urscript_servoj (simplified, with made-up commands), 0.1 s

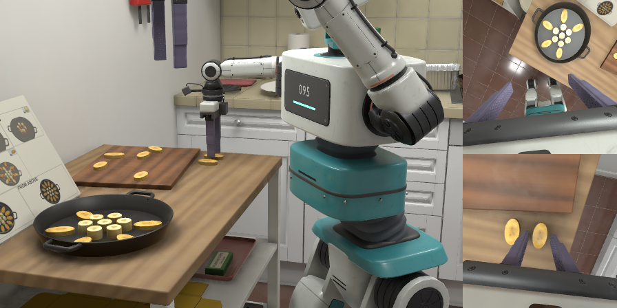R joints 91 130 -94 100 89 -87 7, 119 -656 25, 0 0 -100, -60 -80 0, 49. L joints 147 -13 -136 38 -14 108 -140, 440 -19 405, 0 0 -100, 0 -100 0, 128. Torso joints 342. Base. Camera 804 1228 556, -36 -90 -26, -93 37 -1
right: servoj([1.5938, 2.2635, -1.6477, 1.7481, 1.5499, -1.5159, 0.1289])
right: rq_move(157)
left: servoj([2.5736, -0.2350, -2.3662, 0.6714, -0.2516, 1.8929, -2.4484])
left: rq_move(0)
set_torso([0.342])
set_base([0.000, 0.000, 0.0000])

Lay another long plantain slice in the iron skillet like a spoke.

right: servoj([1.5977, 2.2638, -1.6776, 1.7482, 1.5416, -1.4869, 0.1293])
set_base([0.000, 0.000, 0.0003])
